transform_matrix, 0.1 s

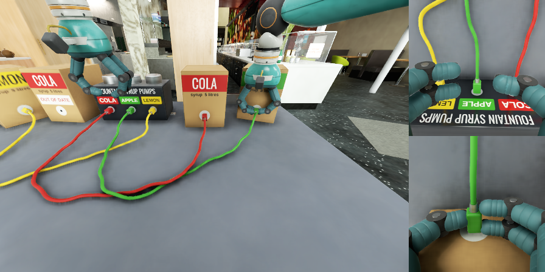R 609 -160 782, 10 -4 -99, 33 94 -1, 9, tips 0 -16 130, 12 10 129, -12 10 131. L 538 236 858, 11 -1 -99, 4 100 -1, 31, tips 0 24 130, 12 -23 131, -12 -23 131. Base. Head 0 32. Camera 187 0 959, 85 0 -53, 0 -100 0
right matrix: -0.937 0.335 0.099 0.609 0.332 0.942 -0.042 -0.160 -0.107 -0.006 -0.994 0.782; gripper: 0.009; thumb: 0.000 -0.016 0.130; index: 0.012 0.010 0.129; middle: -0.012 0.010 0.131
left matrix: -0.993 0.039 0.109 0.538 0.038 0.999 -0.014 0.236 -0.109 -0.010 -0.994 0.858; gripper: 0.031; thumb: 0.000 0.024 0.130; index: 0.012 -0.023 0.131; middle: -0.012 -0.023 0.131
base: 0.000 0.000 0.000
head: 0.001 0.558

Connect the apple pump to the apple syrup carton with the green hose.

right matrix: -0.933 0.343 0.106 0.611 0.340 0.940 -0.041 -0.159 -0.114 -0.002 -0.994 0.784; gripper: 0.000; thumb: 0.000 0.004 0.115; index: 0.012 -0.005 0.120; middle: -0.012 -0.004 0.121
left matrix: -0.994 0.039 0.107 0.540 0.038 0.999 -0.014 0.236 -0.107 -0.010 -0.994 0.857; middle: -0.012 -0.024 0.130
